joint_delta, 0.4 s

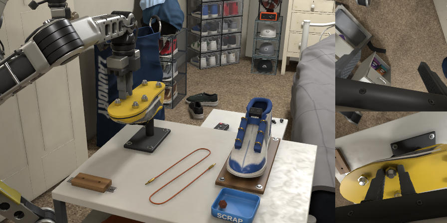R joints 126 20 -113 85 125 -85 96, 459 -74 190, 0 0 -100, 63 77 0, 26. L joints 14 121 11 112 129 -100 25, 294 370 259, 0 0 -100, 0 100 0, 110. Torso joints 294. Base. Camera 283 -1210 633, 24 88 -40, 97 -26 -1

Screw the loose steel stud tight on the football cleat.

R441520585499436450012500 L500500499501499501501500 B500500500
